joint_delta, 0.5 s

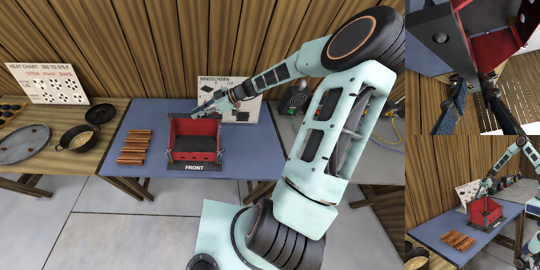R joints 18 44 31 104 47 51 -128, 481 276 217, -13 82 -56, -99 -16 -1, 24. Torso joints 403. Head 11 54. Camera -8 149 729, 58 11 -81, 19 -98 0

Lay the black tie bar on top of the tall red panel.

R500506500499500497497519
